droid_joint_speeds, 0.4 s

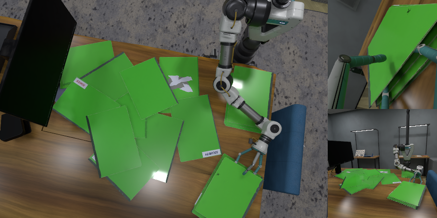R joints 53 -1 -73 62 -34 -80 -85, 815 18 56, 90 -37 -24, -22 9 -97, 61, tips 0 3 195, 39 34 200, -44 35 200. Torso joints 262. Base. Camera 872 -422 1418, -24 -3 -97, -16 99 1

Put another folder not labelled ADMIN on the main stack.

[0.00, 0.00, 0.00, 0.00, 0.00, 0.00, 0.00, 0.69, 0.000, 0.021, -0.007, -0.020, -0.017, 0.000, 0.013, -0.007, 0.000, 0.000, 0.000, 0.000, 0.000]
